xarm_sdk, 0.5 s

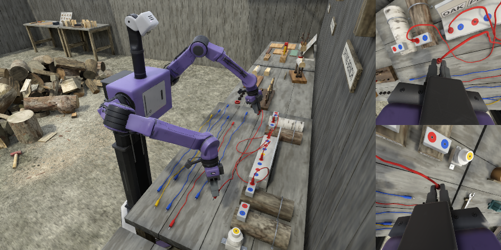R 598 -283 154, 27 -19 -94, 50 -81 31, 11. L 599 382 202, 30 17 -94, -40 -87 -29, 11. Base. Camera 821 -894 883, -41 74 -53, 88 47 -2
right.set_servo_cartesian([598.2, -282.7, 154.1, 161.8, -6.9, 34.3])
right.set_gripper_position(101)
left.set_servo_cartesian([598.8, 381.8, 201.7, -163.1, -11.3, -28.2])
left.set_gripper_position(101)
base.move(0.0, 0.0, 0.0)

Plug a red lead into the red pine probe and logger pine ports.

right.set_servo_cartesian([639.7, -262.5, 162.9, 169.2, -26.0, 17.6])
right.set_gripper_position(0)
left.set_servo_cartesian([644.3, 305.3, 200.8, -172.0, -30.0, -10.2])
left.set_gripper_position(0)
base.move(0.1, 0.0, 0.0)
